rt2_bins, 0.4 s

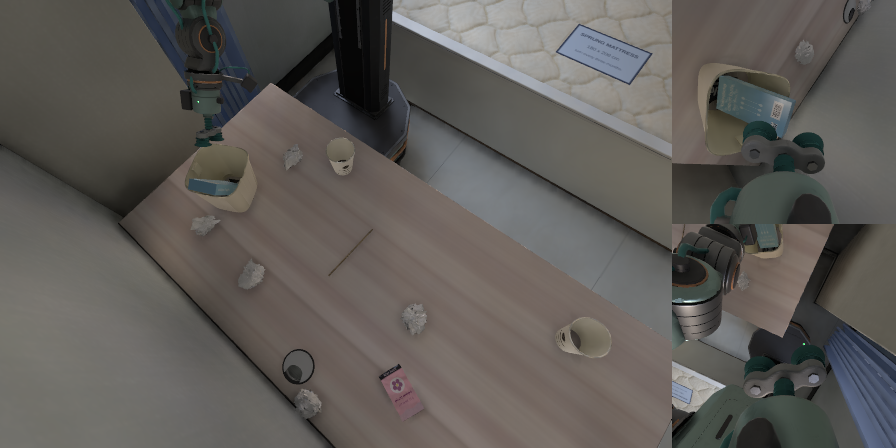R 455 5 441, 2 16 -99, 61 -78 -11, 40. L 615 219 205, 59 29 -75, 67 33 66, 40. Camera 729 741 780, -22 -32 -92, -65 75 -10

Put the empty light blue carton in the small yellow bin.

0 128 128 128 128 128 128 0 119 128 142 119 144 127 0
